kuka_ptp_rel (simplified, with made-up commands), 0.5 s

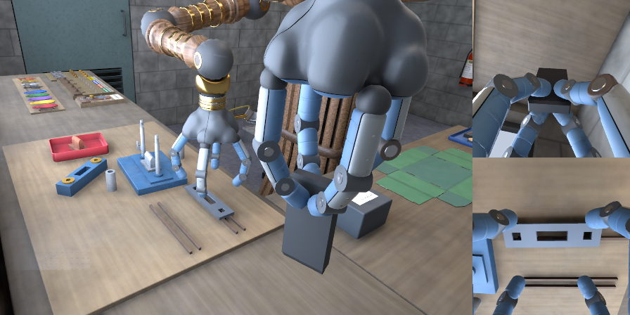R joints -6 80 -89 80 80 -89 41, 589 254 952, 0 -1 -100, 71 71 -1, 116, tips 0 -68 179, 68 0 179, 0 68 179, -67 0 179. L joints 7 99 85 55 -94 -100 -91, 744 683 1192, 0 -1 -100, -88 47 0, 17, tips 0 19 178, 17 3 177, -4 -18 178, -19 -4 177. Torso joints 358. Base. Camera 990 857 1362, -56 -70 -44, -80 60 7

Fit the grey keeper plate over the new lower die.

R: PTP_REL {A1 -0.54, A2 -2.42, A3 -1.67, A4 -1.71, A5 -2.19, A6 2.47, A7 -0.79}
R: GRIP(115.9)
L: PTP_REL {A1 0.06, A2 -0.06, A3 0.05, A4 -0.01, A5 0.04, A6 0.05, A7 -0.04}
L: GRIP(1.9)
